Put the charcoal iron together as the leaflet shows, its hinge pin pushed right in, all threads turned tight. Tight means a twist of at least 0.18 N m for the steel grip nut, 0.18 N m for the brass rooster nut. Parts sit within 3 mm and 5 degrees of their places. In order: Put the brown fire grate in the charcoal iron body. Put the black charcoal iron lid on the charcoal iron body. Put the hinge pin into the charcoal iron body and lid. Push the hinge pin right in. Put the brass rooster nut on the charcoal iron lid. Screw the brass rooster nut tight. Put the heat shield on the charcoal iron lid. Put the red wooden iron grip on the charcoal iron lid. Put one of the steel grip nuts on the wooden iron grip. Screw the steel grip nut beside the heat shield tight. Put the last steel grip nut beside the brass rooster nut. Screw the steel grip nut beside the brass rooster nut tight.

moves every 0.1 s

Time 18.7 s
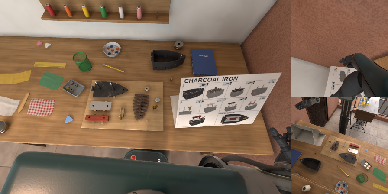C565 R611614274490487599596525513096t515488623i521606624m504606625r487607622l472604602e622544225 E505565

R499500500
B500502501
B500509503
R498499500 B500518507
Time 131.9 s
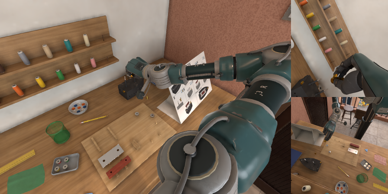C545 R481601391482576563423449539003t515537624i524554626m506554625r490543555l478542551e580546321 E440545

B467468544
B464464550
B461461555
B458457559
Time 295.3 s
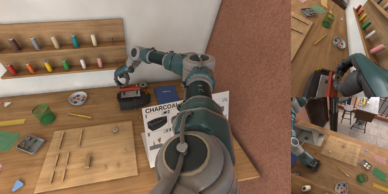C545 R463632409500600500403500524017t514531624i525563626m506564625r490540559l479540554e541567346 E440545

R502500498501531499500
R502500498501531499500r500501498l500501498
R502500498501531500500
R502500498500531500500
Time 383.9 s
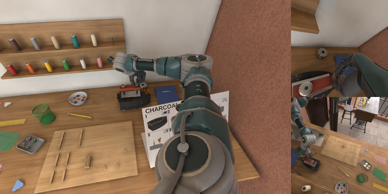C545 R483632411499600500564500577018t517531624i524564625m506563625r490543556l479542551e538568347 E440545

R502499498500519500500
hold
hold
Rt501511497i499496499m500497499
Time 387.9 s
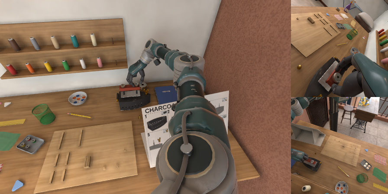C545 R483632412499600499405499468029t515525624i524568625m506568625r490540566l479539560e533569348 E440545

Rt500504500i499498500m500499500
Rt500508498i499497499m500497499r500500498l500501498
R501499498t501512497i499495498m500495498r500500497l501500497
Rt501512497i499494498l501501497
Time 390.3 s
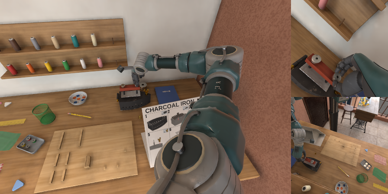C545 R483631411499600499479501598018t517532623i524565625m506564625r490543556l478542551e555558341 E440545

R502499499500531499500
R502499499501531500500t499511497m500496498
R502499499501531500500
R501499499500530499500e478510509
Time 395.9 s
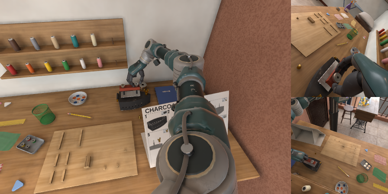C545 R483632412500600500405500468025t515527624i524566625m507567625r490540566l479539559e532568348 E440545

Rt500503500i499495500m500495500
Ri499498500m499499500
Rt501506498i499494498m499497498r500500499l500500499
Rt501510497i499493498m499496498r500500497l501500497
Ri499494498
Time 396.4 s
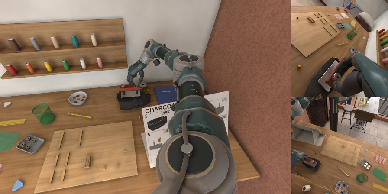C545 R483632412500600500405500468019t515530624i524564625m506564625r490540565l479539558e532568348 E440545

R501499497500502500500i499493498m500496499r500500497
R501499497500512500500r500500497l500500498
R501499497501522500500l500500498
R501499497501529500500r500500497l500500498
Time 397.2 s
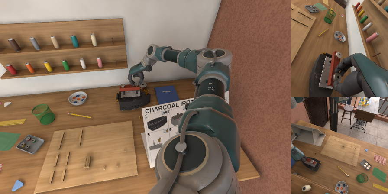C545 R483632411500600500403500524018t513531623i524564625m506565625r490540558l479540552e551561342 E440545

R501500498501531500500m500493497
R501500498500531499500i498491497r499501499l500501499
R501500498500531499500
R501500498500531499500
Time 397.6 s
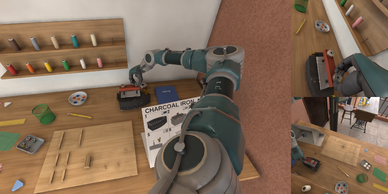C545 R483631412500600500421500562018t514531624i525564626m506564625r490541557l478542551e556557340 E440545

R501500498501531500500r500501499
R501500498501531499500
R501499498501531499500
R501499498500531499500
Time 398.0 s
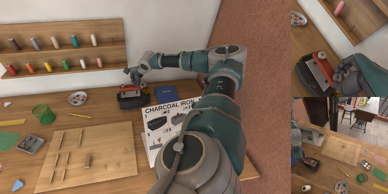C545 R483632411500600500454500589018t515531624i525564626m506564625r490542556l478542551e557557340 E440545

R501499498500531500500
R501499499501531500500t502511496m500495498r500501500
R501498498501531500500t502513496i498490497m500494498
R501498498501531500500
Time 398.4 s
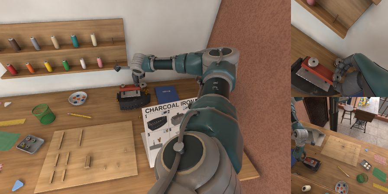C545 R483632411499600500489500599018t515531624i525564626m506564624r490543556l478542551e553560342 E440545

R501498499500531499500t501513496
R501498499500530499500e477512509
R500498498500530499500t500508498i498493498m500498499
R500498498500530500500
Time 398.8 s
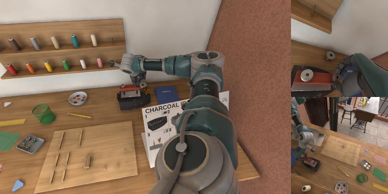C545 R483632411499600500536501593018t515530624i525564625m506563625r490543556l478542551e545565345 E440545

R500498498500530500500t501509497
R501498498500530499500
R500498498500528499500e472508506
R500498498500519499500
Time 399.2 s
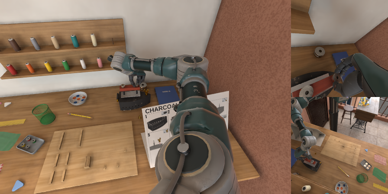C545 R483632411499600499571501571019t515530624i524564625m506563624r490543556l478542551e535569347 E440545

Rt501511497
Ri498493498m500497499
Rt502512497i498492498
Rt502514496i498491497m500496499
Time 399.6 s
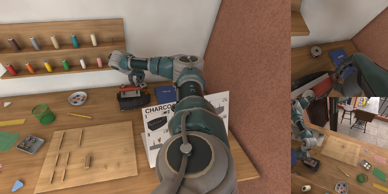C545 R483632411500600499576501565019t515530624i524564626m506564624r490543556l478542551e532569347 E440545

Rt501507499i499495499m500498500
Rt500499500i501500500m500500499
Rt500499500i500501500m500501500
Rt500498500i500502500m500502500
Rt500498499i499502499m500503500
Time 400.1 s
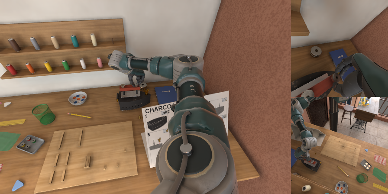C545 R483632411500600499576501566022t515528624i524566626m506565625r490543556l478542551e532569348 E440545

Rt500497500i500503500m500503500
Rt500495500i500506500m500505500r500498503l500499503
Ri500505500r500497504
Ri500503500r500498506l501498506
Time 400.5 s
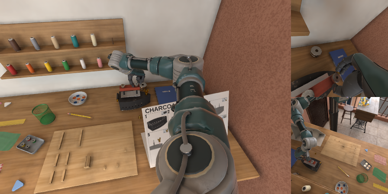C545 R483632411500600499576501566032t514523624i524571625m506570625r490541559l478541554e532569348 E440545

Rr500500504l500499503
R501499498501490501500m500501501r500500503l500500503
R501499498500472501500r500500502l500500502
R503499498500457500500r500500502
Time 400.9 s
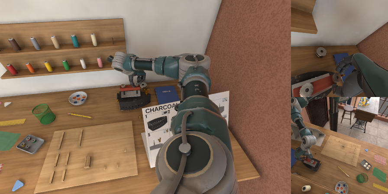C545 R483632411499600499558501582034t514523624i524572626m506571626r490540564l478540558e537568347 E440545

R502499499500451500500r500500502
R501499498500450501500r500500502l501500501
R500499498499450501500
R501499498499452501500
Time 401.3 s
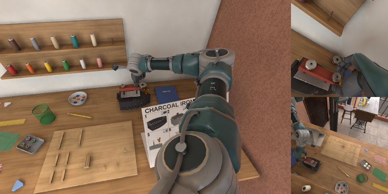C545 R483632411500600499492501600034t514523624i524572626m506571626r490540566l479540559e551561343 E440545

R501500499500455501500l500499501
R501499499500458501500
R500499499500462501500
R500498499500466501500
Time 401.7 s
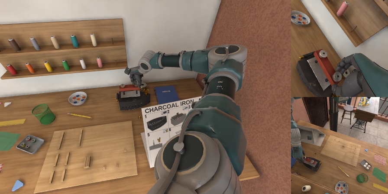C545 R483632411501600499440501580034t514523624i524572626m506571626r490540566l479539560e557557340 E440545

R500499499500468501500
R500498499500468501500
R500498499500467501500
R499498499499465501500
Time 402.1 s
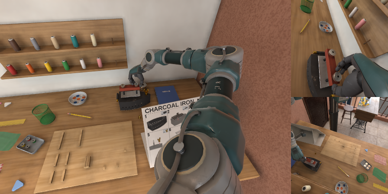C545 R483632412501600500412500547034t514523624i524572626m506571626r490540566l479539560e555558341 E440545

R499498499499461501500
R498498498500456502500
R499498498500454502500e456522516
R500498499500454501500
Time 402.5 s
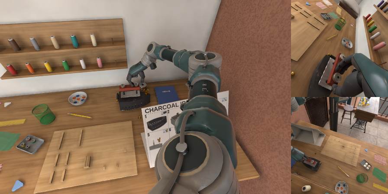C545 R483631412499600500401499489034t514523624i524572626m506571626r490540566l479539560e544565345 E440545

R500497499500467500500
R500499497500484499500
hold
hold
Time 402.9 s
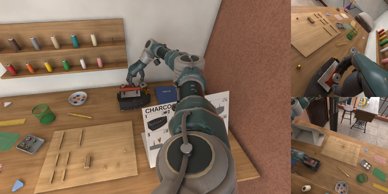C545 R483631412499600500405499468034t514523624i524572626m506571626r490540566l479539560e533569348 E440545

R501499497500500500500
hold
hold
R500500497t501503501i500495500m500495500
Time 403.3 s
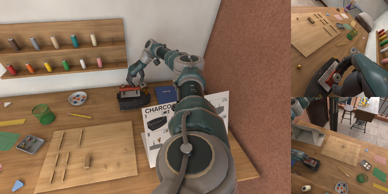C545 R483631412499600500405499468034t514523624i524572626m506571626r490540566l479539560e532569348 E440545

Rt501508501i500494500m500494500
R501500497t500509501i500494500m500494500
Rt500506500i500494500m500494500
R500500498t500503499i499497500m500497499
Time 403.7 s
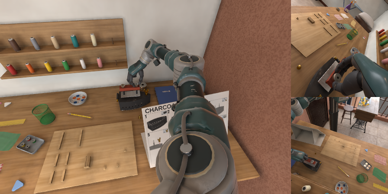C545 R483632412499600500405499468021t515529625i524565626m506566626r490540566l479539560e532569348 E440545

Rt501509497i499496499m500495498r500500498l500501498
Rt501515495i499494498m499493497r500500497l501500497
Rl501501497
Rt500510497i499496498m500495498r500500497l501501497
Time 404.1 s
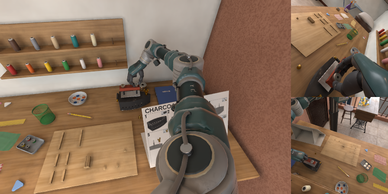C545 R483632412499600500405499468018t516531624i524564626m506564625r490540563l479540557e532569348 E440545

R500499497500502500500t500509497i499495498r500500497
R500499497501512500500l500500498
R501499497501523500500m500496498r500500497l500500498
R501498497500529500500
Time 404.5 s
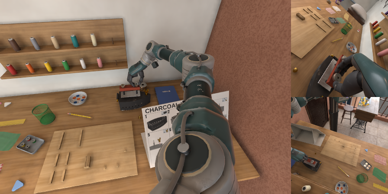C545 R483632412500600500401500488019t514530624i524564625m506564625r490540560l479540554e539567346 E440545

R501499497500530500500t502510497r500501497l500501498
R500499497500530500500t503512497i499495499m500494498l500501498
R500499497501531500500t503513497i499494499m500493498
R500499497500531500500t503514496r499501498l500501499
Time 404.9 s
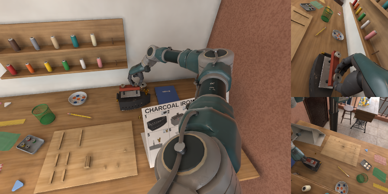C545 R483632411500600500405500530018t514531624i524564625m507564625r490541557l479541552e551561342 E440545

R501499497500531500500i499494498l500501499
R501500498500530499500m499492497r499501499
R501500498501530499500
R501499498501531499500
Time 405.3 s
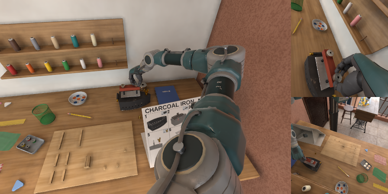C545 R483632411499600500425500566018t514532624i524564625m506565625r490542556l478542551e556557340 E440545

R501499498501531499500
R501499499500531499500
R501499499500531500500
R501499499501531500500t503511497m500493497r500501500
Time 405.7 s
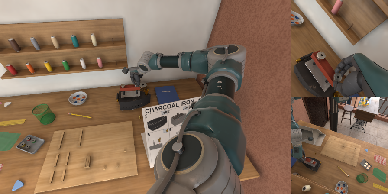C545 R483632411499600499458500591018t515531624i524564625m506564625r490542556l478542551e557557340 E440545

R501499499501531500500t502508498i498494499m500495498
R501498499501531499500
R500498498500531500500
R500498498500531500500i499494498
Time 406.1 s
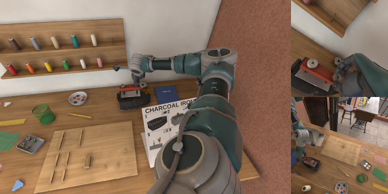C545 R483632411499600500500500600018t516531624i524565626m506564625r490543556l478542551e553560342 E440545

R501498499500531500500
R501498499500530499500e478510509
R500498498500530499500
R500498498501530499500
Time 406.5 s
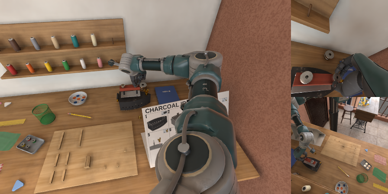C545 R483632411499600499541501591018t516530624i524564625m506563625r490543556l478542551e545564345 E440545

R500498498501530499500t500510497m500498499
R500498499500530500500
R500498499500528500500
R501498498500519500500
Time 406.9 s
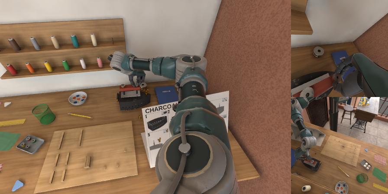C545 R483632411499600500574501568019t515530624i524564625m506563625r490543556l478542551e535569347 E440545

hold
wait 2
Rt501505499i499498500m500498500
Rt499500500i500499500m500500501
Rt500499500i500501500m500501500
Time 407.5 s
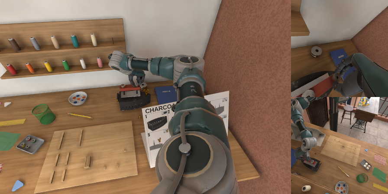C545 R483632411499600500576501565020t515529624i524565625m506564625r490543556l478542551e533569347 E440545

Rt500499500i500501500m500502500
Rt500498500i500502500m500503500
Rt500498500i500503500m500504500
Rt500494500i500505500m500505500r500499502l501498502
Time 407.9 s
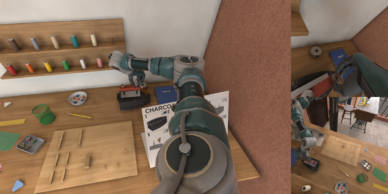C545 R483632411499600500576501565025t515527624i524567625m506567625r490543556l478542551e533569348 E440545

Rt500495500m500504500r500498506l500499503
Rm500503500r500499505l501498506
Rr500499503l500499504
R500499499500490500500r500500502
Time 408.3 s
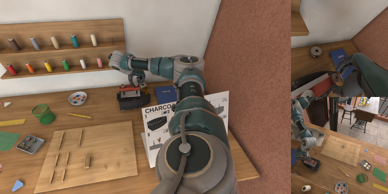C545 R483632411499600500576501566034t514522624i524571625m506571625r490541562l479540556e533569348 E440545

R501499499500471500500r500500502l500500502
R502499498500457500500r500500502
R502499497500451500500r500500502
R501499498500450501500r500500502l501500501
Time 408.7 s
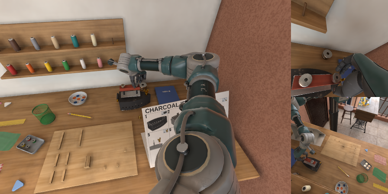C545 R483632411500600499535500594034t514522624i524571625m506571625r490541564l478540558e545565345 E440545

R500499499499450501500
R500499499499452501500l500500501
R500500498499455501500r500499501l500499501
R501499498500458501500
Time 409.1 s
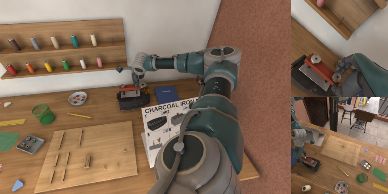C545 R483632411501600499469501595034t514522624i524571625m506571625r490541565l478539559e555558341 E440545

R501499498500462502500
R500498499500466502500
R500499499500468501500
R500499499500468501500
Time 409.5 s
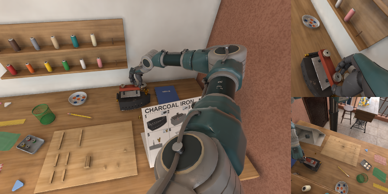C545 R483632411500600499428501570034t514522624i524571625m506571625r490540566l478539560e556557340 E440545

R500499499500467501500
R499498499500465501500
R499497499500461501500
R499497498500456501500
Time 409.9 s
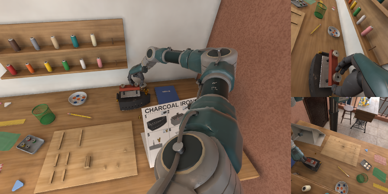C545 R483632412500600500406500535034t514522624i524571625m506571625r490540566l479539560e551561342 E440545

R499498499500454501500e455522515
R499499499500454501500
R499498498500467501500
R500499496500484500500
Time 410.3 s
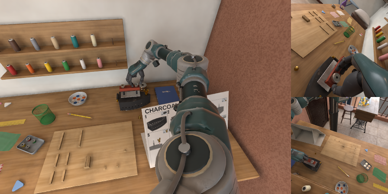C545 R483632412498600500404498471034t514522624i524571625m506571625r490540566l478539560e534569347 E440545

R502498497500496499500
R502498497
hold
Rt501504500i500496500m500496500
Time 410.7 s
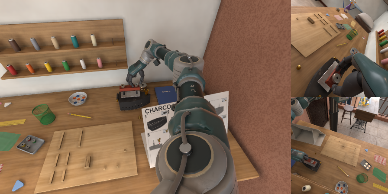C545 R483632412499600500405499467034t514522624i524571625m506571625r490540566l479539560e532569348 E440545

R501501498t501506500i500495500m500491500
Ri500495500m500495500
Rt500505500i500494500m500495500
R501499497t500504500i500495500m501500500
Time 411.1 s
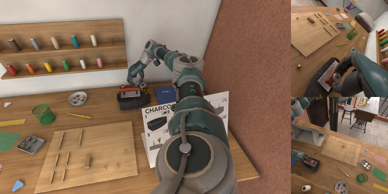C545 R483632412499600500405499468023t515527624i524566626m506565625r490540566l479539560e532569348 E440545

Rt500504500i500499500
Rt500504499i499497499m500498499
Rt501510497i499494498m499494498r500500497l501501498
Rt501514495i498491497m499491496
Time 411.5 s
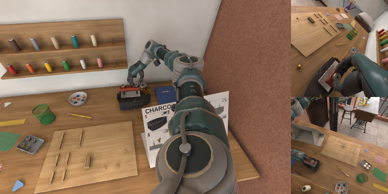C545 R483632412499600500405499468019t515530624i524565626m506565625r490540565l479539559e532569348 E440545

Rm500492497r500500497l501500497
R501499498500503500500t501514496i498490497m500491497r500500497l501500497
R501499497500514500500
R501499497501524500500r500500497l500500498
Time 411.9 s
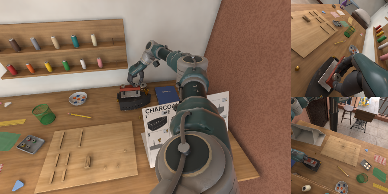C545 R483632412499600499403499475018t515530624i524563625m506563625r490540561l479539556e536569347 E440545

R502499497501530499500i499492498m500493498r500500497l500500498
R501499497500531499500
R501500497500531500500m500492497r500501497l500501498
R501500497500531500500
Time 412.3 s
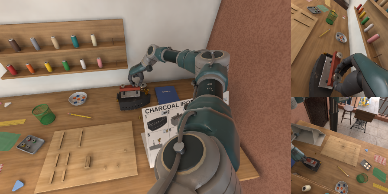C545 R483632412499600500402500521018t514531624i524563625m506564626r490540558l479540553e549563343 E440545

R501500497500531500500
R501500498500530499500t504514496m500491496r500501499l500501499
R502500498501530499500
R502500498501531499500
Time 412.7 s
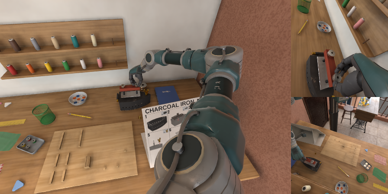C545 R483632412499600500419500559018t515531624i524564626m506563625r490541557l478541552e555558340 E440545

R502500497501531499500t502514496i498491497r499501499l500501499
R501500497500531499500
R501500498500531500500
R501500498501531500500
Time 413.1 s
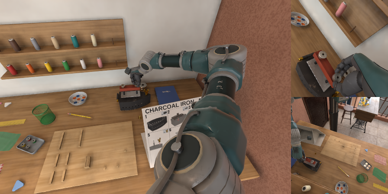C545 R483632411499600499446500584018t515531624i524564625m506563625r490542556l478542551e557557340 E440545

R501499498501531499500
R501499498500531499500
R501499498500531499500
R501499498501531499500
